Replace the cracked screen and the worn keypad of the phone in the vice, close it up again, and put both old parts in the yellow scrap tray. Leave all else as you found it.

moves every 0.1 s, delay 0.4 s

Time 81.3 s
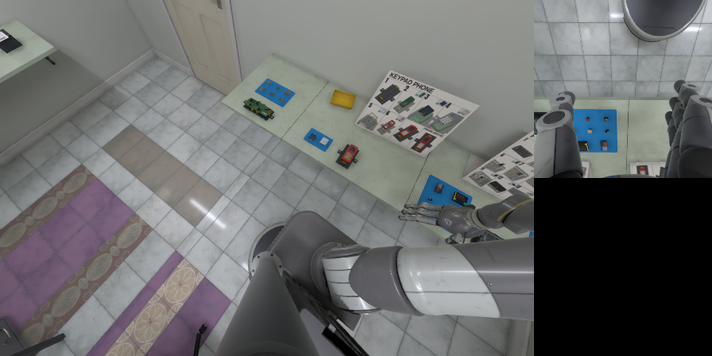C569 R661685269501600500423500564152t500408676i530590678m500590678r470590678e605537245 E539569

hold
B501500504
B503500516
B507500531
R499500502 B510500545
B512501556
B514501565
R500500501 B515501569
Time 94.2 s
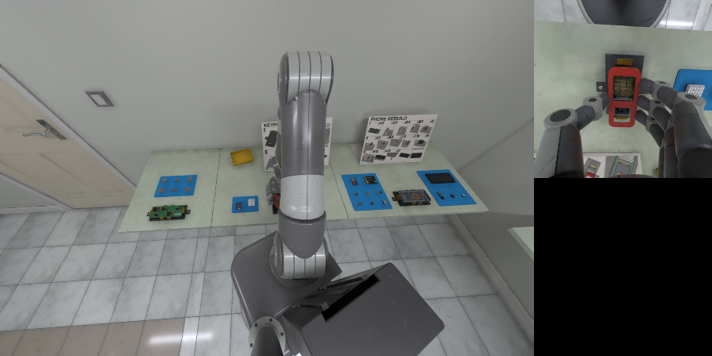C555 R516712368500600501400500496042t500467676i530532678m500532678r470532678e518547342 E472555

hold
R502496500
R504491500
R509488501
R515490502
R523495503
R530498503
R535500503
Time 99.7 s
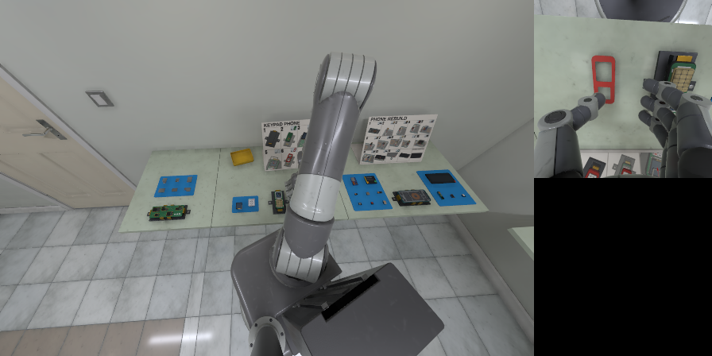C555 R539710372501600501400501496058t500459676i530540678m500540678r470540678e534546340 E472555

R498500501
hold
hold
hold
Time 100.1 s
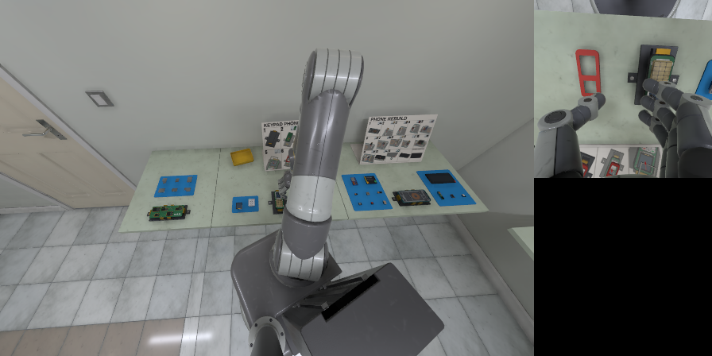C555 R533708374501600501400501496058t500459676i530540678m500540678r470540678e530545339 E472555

Rt500492503i500513503m500507503r500513503
Rt500475505i500535503m500523504r500535503
Rt500459503i500559495m500534503r500558495
Rt500456498i500568479m500542498r500568479
Rt500471496i500550477m500531496r500550477
Rt500485496i500527483
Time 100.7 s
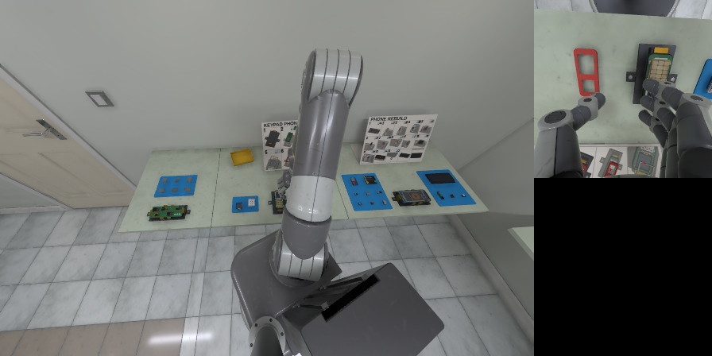C555 R532708374500600501400500496065t500455677i530546680m500544679r470546680e530545339 E472555

Rt500492497i500512491r500511492
Rt500495498r500505496
Rt500501499m500496500r500503498
R497501500t500511500m500488500
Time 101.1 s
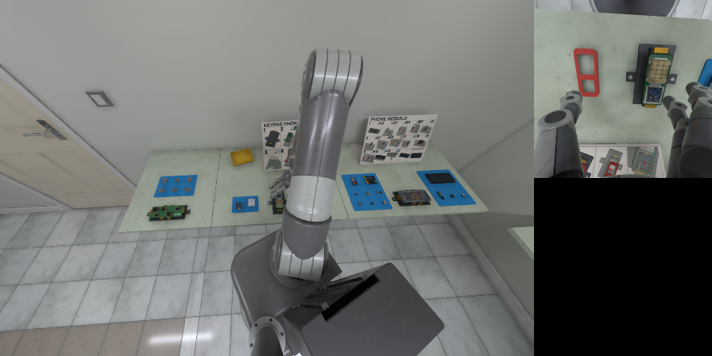C555 R532708374500600501400500496151t500413678i530617663m500587679r470617663e530545339 E472555

R493501500
R489501500t500510499m500490499
R487500500t500508499m500490499
R485501500t500507499m500489499
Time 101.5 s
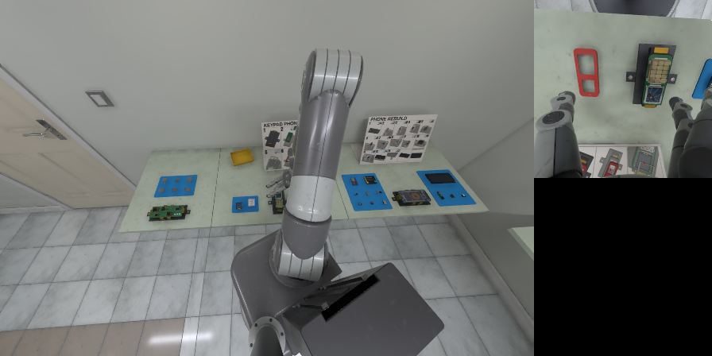C555 R532708374500600501400500496152t500410676i530625657m500588679r470625657e530546340 E472555

R485501501t500506500m500489500
R484501502t500507500m500488500
R483500502t500507500m500487500
R484500501t500508500m500488500
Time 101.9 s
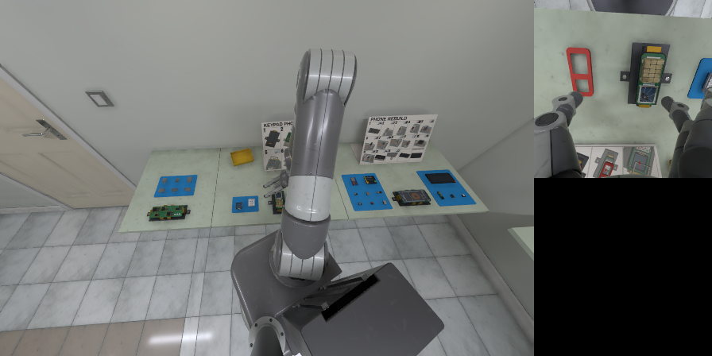C555 R527708374501600501400501496127t500423676i530625657m500572678r470625657e526546340 E472555

R486500500t500508499m500488500
R490504500t500509499m500488496
R494509500t500509500m500488492
R498510500t500510500m500487486
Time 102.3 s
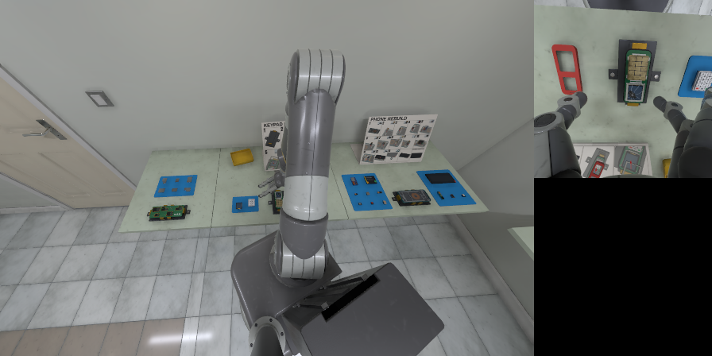C555 R520709375501600501400501495105t500430676i530625657m500558678r470625657e521546341 E472555

R499507500t500510500m500489486
R500504500t500510500m500496493
R500501500t500510497m500497495
Rt500512490m500499498
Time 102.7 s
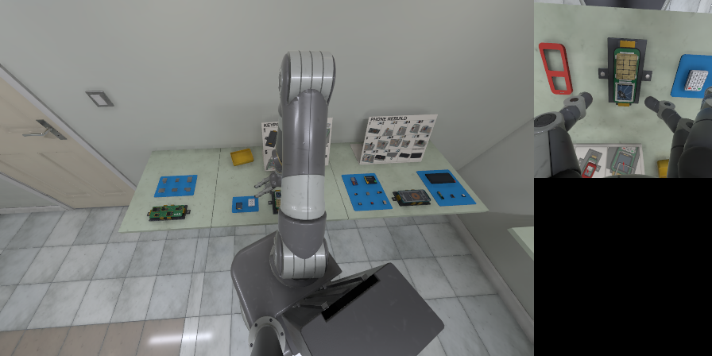C555 R516711375501600501400501496083t500438676i530625657m500544674r470625657e519547343 E472555

Rt500512486
Rt500511486m500499499
Rt500506498i500497502m500497499r500498502
Rt500498505i500495505r500495504
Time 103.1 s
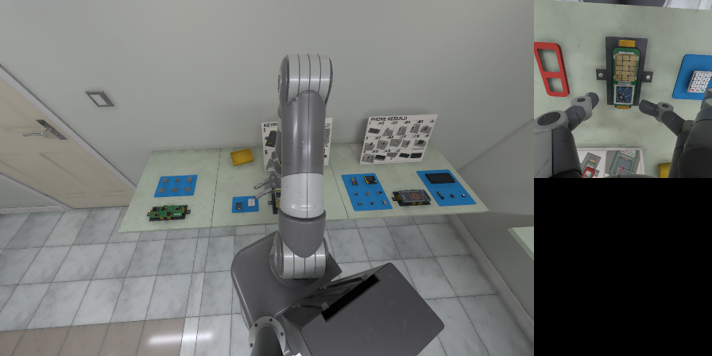C555 R516713375500600501400500496060t500451675i530625657m500534661r470625657e518549344 E472555

Rt500499506i500493506m500493498r500495505
Rt500498500i500503498m500502500r500502498
Rt500503492
Rt500502493
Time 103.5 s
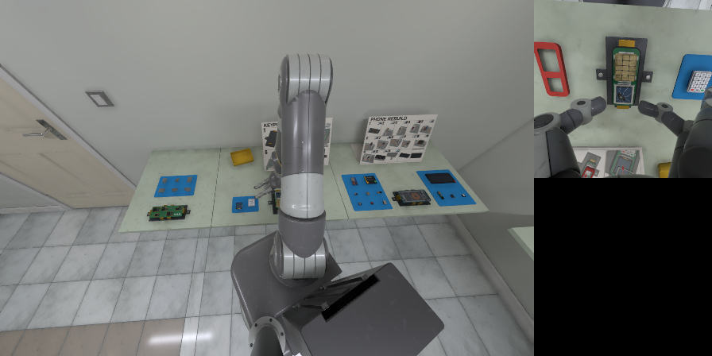C555 R516713375500600501400500496045t500463662i530623659m500532660r470624658e518549344 E472555

Rt500502495
Rt500501498m500498501
R500501500t500509499m500493501
R500502500500500499500t500500499m500498500
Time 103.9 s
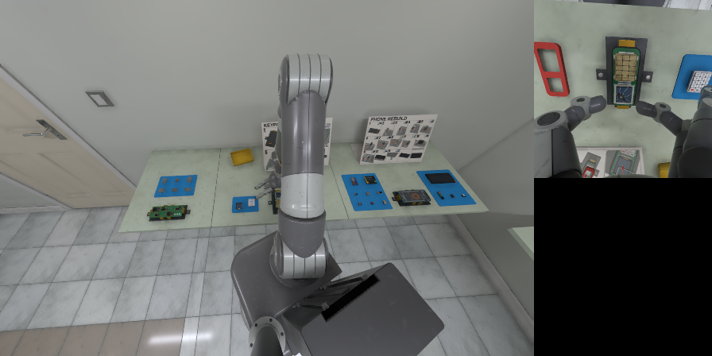C555 R516713375500600501400500496046t500463662i530623658m500532659r470624658e518549344 E472555

R499503500500500497500t500504497i500497502m500492497r500496504
R498503500500500497500t500505499i500500499m500495500r500500499
R497505500500500496500t500505500i500501499r500500499
R499506499500500496500t500504501r500502498
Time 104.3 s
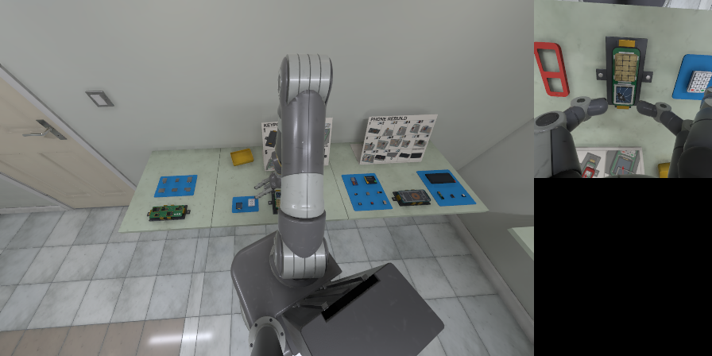C555 R516713375501600501400501496039t500467659i530624657m500529660r470625657e518549344 E472555

R499506500501500496500t500503500
R499505500501500496500t500502499i500498502m500494498r500499501
R498504500t500501500i500500501m500499500r500500501
R498504500500500498500t500502499i500499501m500496498r500499501
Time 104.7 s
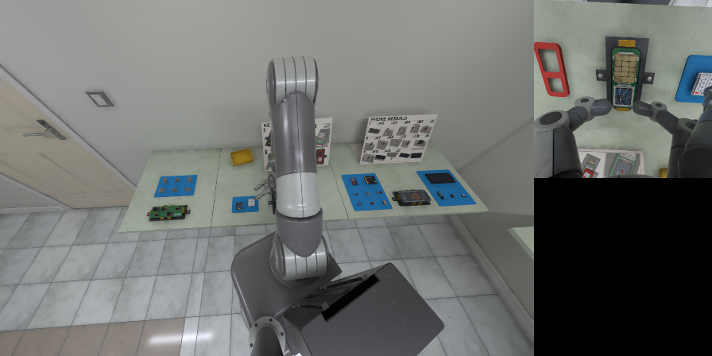C555 R516715375506600500400506496029t500471658i530625657m500524660r470624657e510551346 E472555

Rt500501500i500501499m500503501r500501499
Rt500501500
Rm500503501
Ri500503497
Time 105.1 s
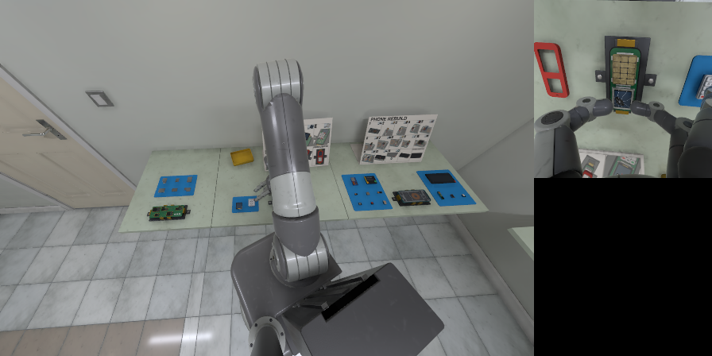C555 R515717375510599501401510496025t500473658i530625657m500521659r470624657e504553346 E472555

Rt500499500m500502500
R500500500500500501500
R500501500500500503500
R501501501500500504500
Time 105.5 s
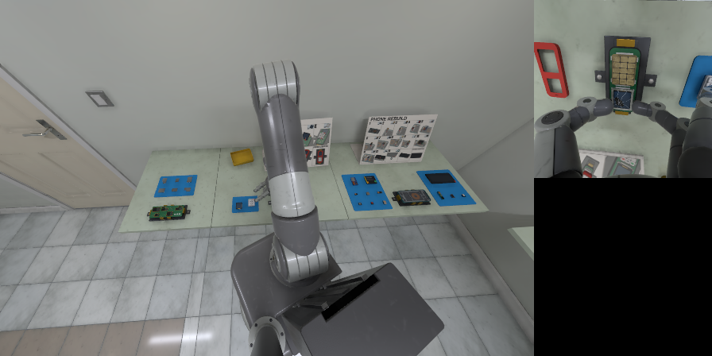C555 R515717375511599501401511496027t500474658i530623659m500524660r470625657e503553346 E472555

R501501501500500503500
R501501501500500503500
R501501501500500504500
R501501500
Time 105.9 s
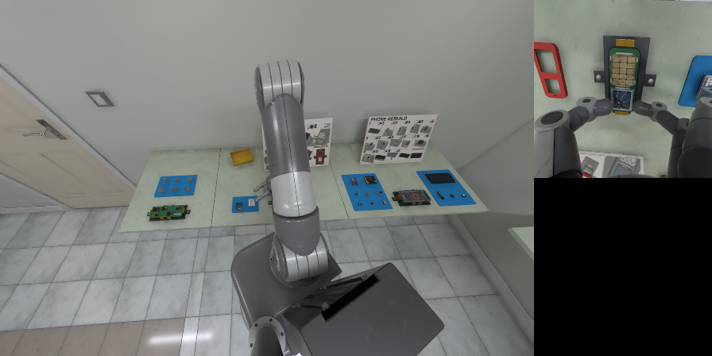C555 R515718375508600501400508496029t500473658i530622659m500525660r470625657e506553347 E472555

R501502499
R499502499
R499502500
R500502500
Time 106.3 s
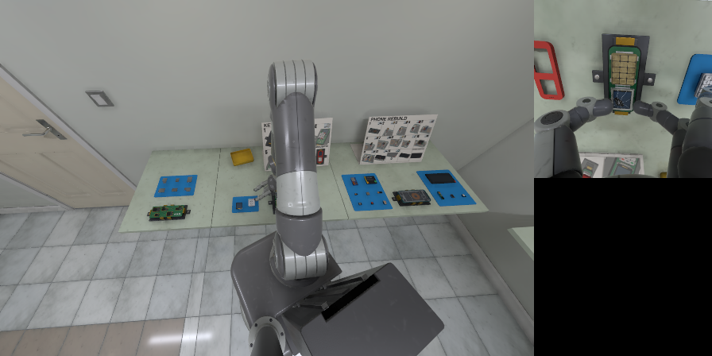C555 R515718375503600501400503496029t500473658i530622659m500525660r470625657e513553348 E472555

R500502500
R500502499
hold
R500502500
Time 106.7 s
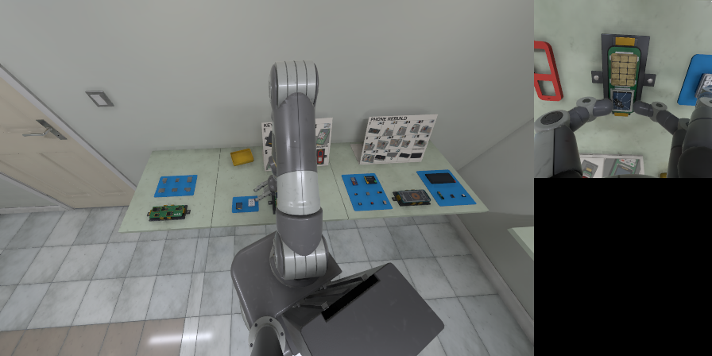C555 R515719375503600501400503496029t500473658i530622659m500525660r470625657e513554349 E472555

R500502500
hold
hold
R501500500
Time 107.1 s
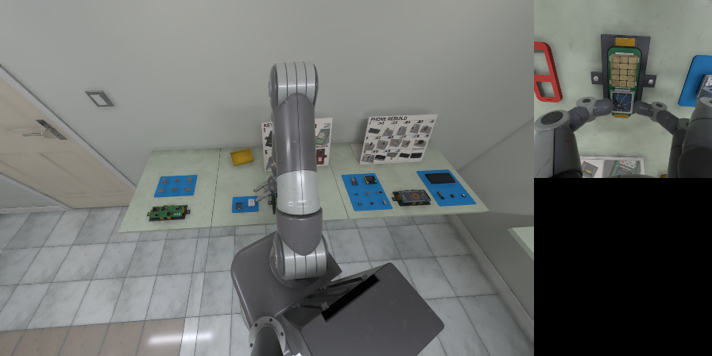C555 R515720375503600501400503496029t500473658i530622659m500525660r470625657e513555349 E472555

R501499500t500499501
R501497500
R500497499
hold
hold
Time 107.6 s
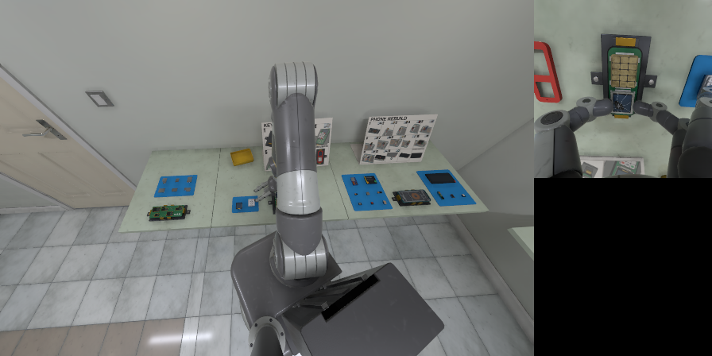C555 R516720375503600501400503496029t500473658i530622659m500525660r470625657e514555349 E472555

hold
R500500501
R499500502
hold
R500501500
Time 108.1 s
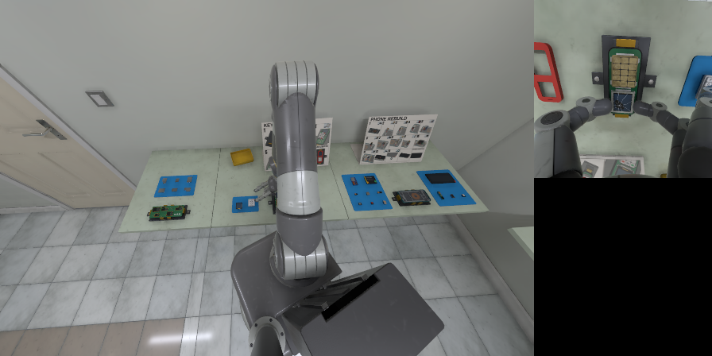C555 R516719375503600501400503496030t500472658i530622659m500525660r470625657e514554349 E472555

hold
hold
Rt500505499i500502498m500496500
Rm500495500
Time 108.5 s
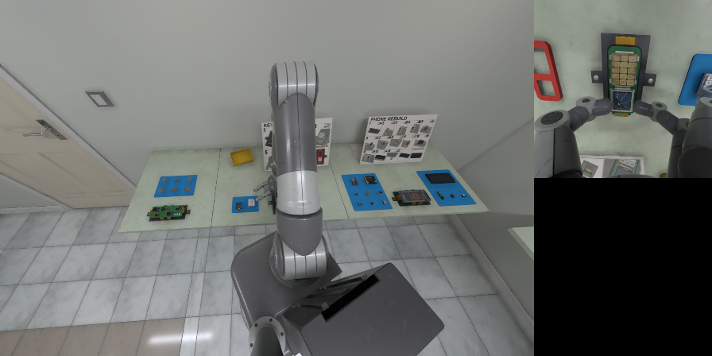C555 R515719375503600501400503496030t500472658i530622659m500525660r470625657e514554349 E472555

Rt500505500
Rt500504500i500503497m500495500
Rm500495500
Rt500503500m500495500
Rt500503500m500495500
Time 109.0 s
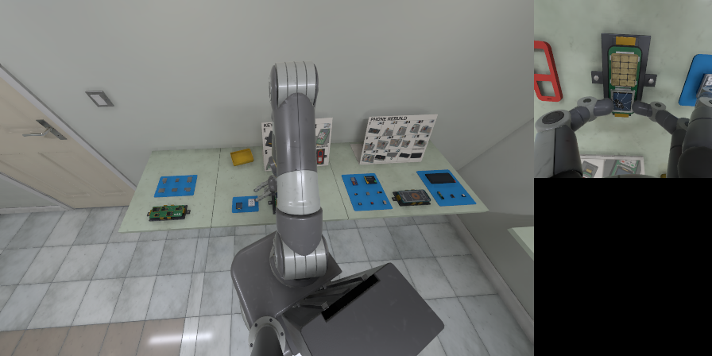C555 R515720375503600501400503496023t500476658i530621660m500522660r470625657e514554349 E472555

Rt500504500m500495500
Rt500504500m500495500
Rt500504499m500495500
Rt500505499m500495500
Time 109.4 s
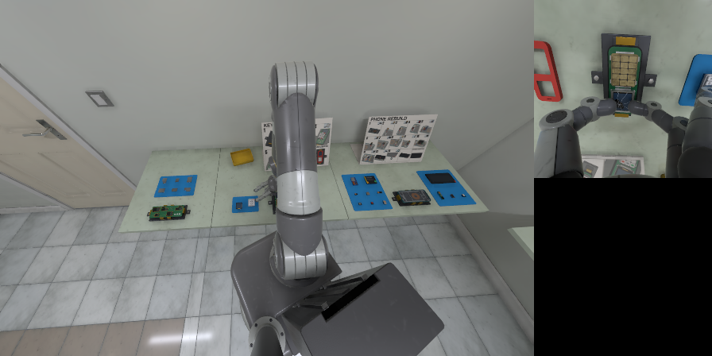C555 R515720375503600501400503496015t500478658i530621660m500517660r470625657e514554349 E472555

Rm500495500
Rt500504500
Rt500504500
Rt500504500
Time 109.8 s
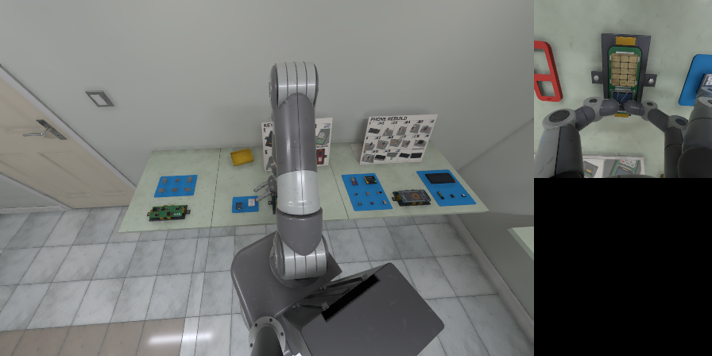C555 R515720375503600501400503496005t500483658i530621660m500511660r470625657e514554349 E472555

Rt500505500
Rt500501499i500503497m500496498r500499501
Rt500503497i500501499m500493496r500496504
Rt500504496i500496503m500490494r500493506
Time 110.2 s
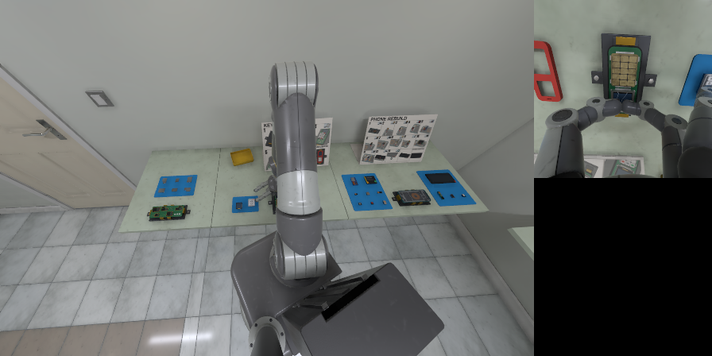C555 R515720375503600501400503496000t500487658i530621660m500508661r470625657e514554349 E472555

Rt500505497i500493505r500493506
Ri500493505r500492506
R500501500i500496503r500492506
R500502500i500499500r500492506
R500502500i500501499r500492505
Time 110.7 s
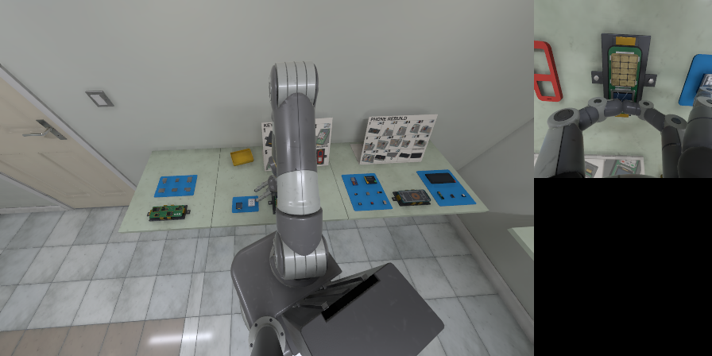C555 R515720375503600501400503496000t500488657i530616664m500506660r470620661e514554349 E472555

Ri500501499r500492505
R500501500i500503498r500492505
Rr500492505
Rr500492504
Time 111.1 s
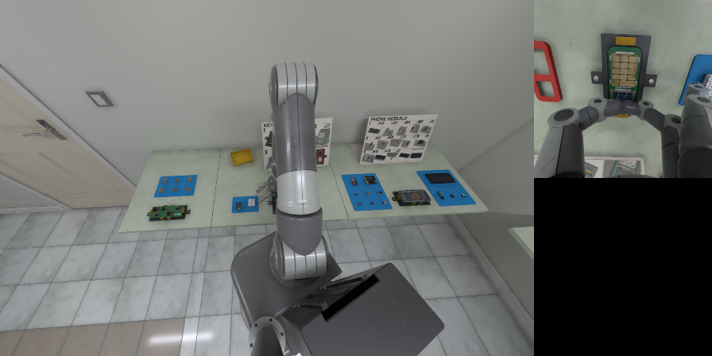C555 R515720375503600501400503496000t500488657i530606671m500506660r470611667e514555349 E472555

Ri500505496m500492496r500495502
R501500500t500500499i500509494m500499498r500504497
R500499500t500491500i500510493m500511500r500516490
R500498500t500484500i500516488m500518500r500517490
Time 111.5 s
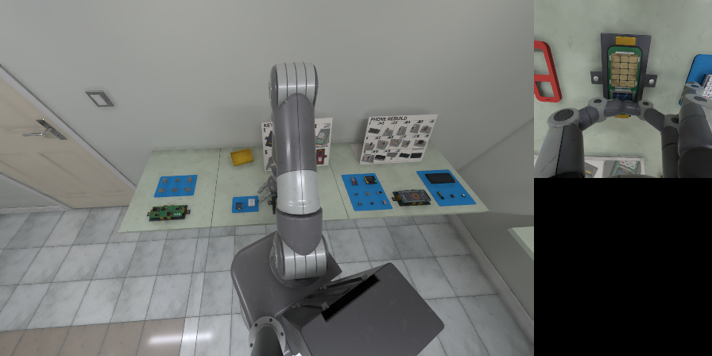C555 R515720375503600501400503496000t500488657i530604673m500506659r470602673e514555350 E472555

R500498500t500485501i500511492m500518501r500516489
Rr500512491
Ri500505496r500510492
Ri500506494
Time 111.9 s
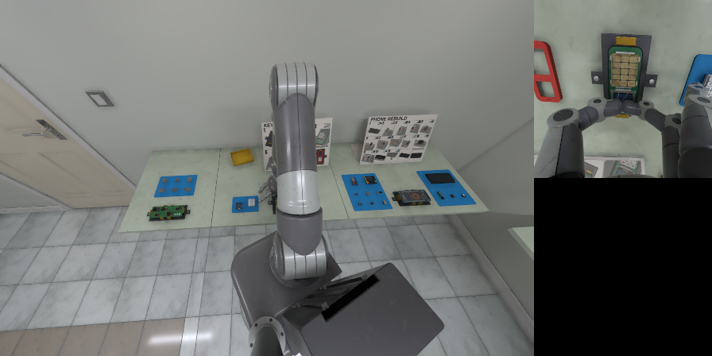C555 R515720375503600501400503496003t500485657i530611668m500511659r470607669e514554349 E472555

hold
hold
Ri500505496
Ri500505496
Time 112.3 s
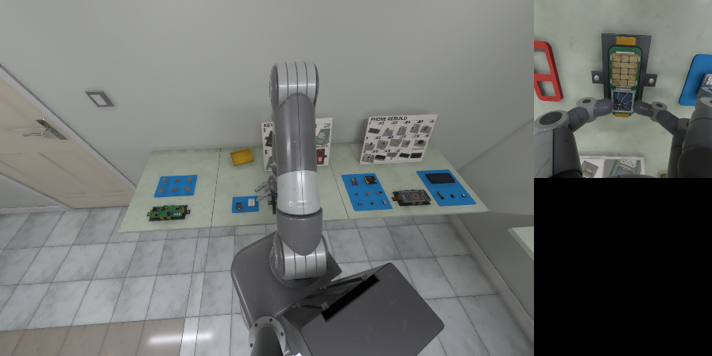C555 R515720375503600501400503496030t500473658i530620662m500526660r470621659e514554349 E472555

hold
R500501500i500503497
hold
R500502500500500501500
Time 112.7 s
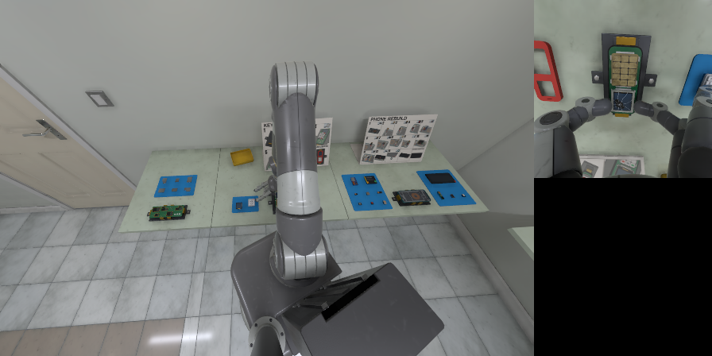C555 R515720375503600501400503496031t500472658i530621661m500526660r470625657e514554349 E472555

hold
R501501500
hold
R500501500
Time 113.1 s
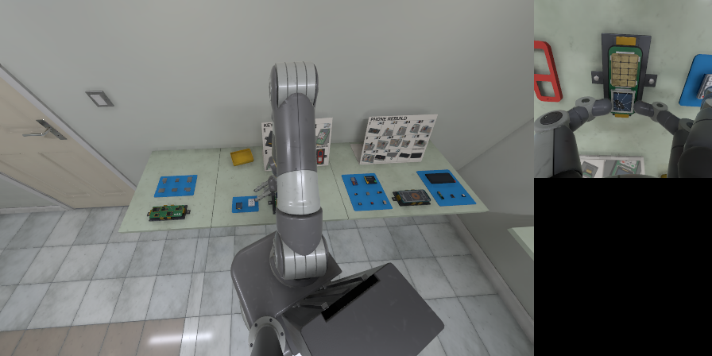C555 R515720375503600501400503496031t500472658i530624657m500526660r470625657e515555349 E472555

hold
hold
hold
Rt500505500m500495500
